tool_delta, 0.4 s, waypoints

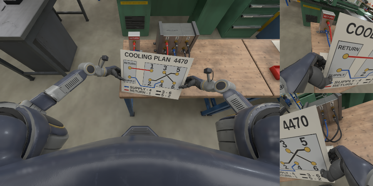R 269 610 331, -76 65 -1, 31 37 88, 30, tips 15 24 124, 21 69 125, 4 69 125, -12 70 122, -27 72 109. L -115 611 392, 72 65 -25, 1 -37 -93, 30, tips 15 -24 124, 21 -69 125, 4 -69 126, -12 -70 122, -28 -72 109. Base. Head 0 66. Camera 1580, 0 91 41, 100 0 0

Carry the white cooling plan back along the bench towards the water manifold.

R517505395500500500499t500500500i500499500r500500500l500500500 L515507399500500500499t500500500i500500500m500500500r500500500l500500500 B500500500 E500500
